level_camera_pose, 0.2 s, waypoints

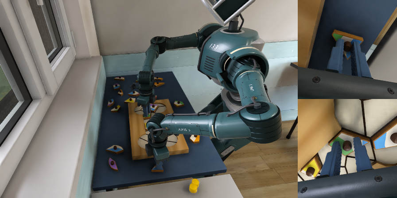R -31 610 799, 1 100 1, 40 -1 92, 22. L 15 629 486, 0 100 0, 30 0 -95, 14. Base. Camera 656, -2 55 84, 100 4 0
R492652450501600501540499592022 L504657371500600500530500405014 B500500500

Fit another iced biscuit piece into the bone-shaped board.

R488644452499600500541500591030 L503643377500600500507500400011
